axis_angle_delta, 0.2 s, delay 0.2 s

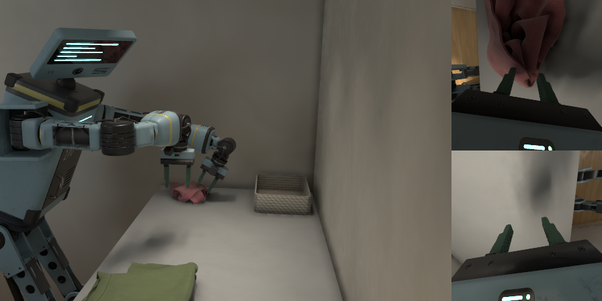R 497 -89 197, 0 1 -100, -100 -1 0, 60. L 546 384 62, -46 6 -89, 89 -2 -46, 45. Base. Camera 746 -1897 682, -5 98 -20, 100 5 3

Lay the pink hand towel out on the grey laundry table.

right position: 0.0 0.0 0.0
left position: -0.2 0.0 0.1; rotation: -0.59 -0.77 0.23 0.1; gripper: 3.3
base: 0.0 0.0 0.0
